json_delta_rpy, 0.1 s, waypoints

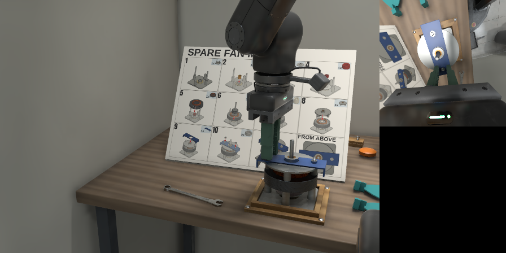R 306 298 100, -1 0 -100, -99 16 1, 19. Base. Camera -423 157 383, 88 37 -30, 38 -92 -2

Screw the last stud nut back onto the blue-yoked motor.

{"arm": {"position": {"x": -0.5, "y": 0.5, "z": 0.0}, "rotation": {"roll": -0.1, "pitch": 0.0, "yaw": 12.0}}, "base": {"forward": 0.3, "left": -0.1, "turn_left": 0.0}}
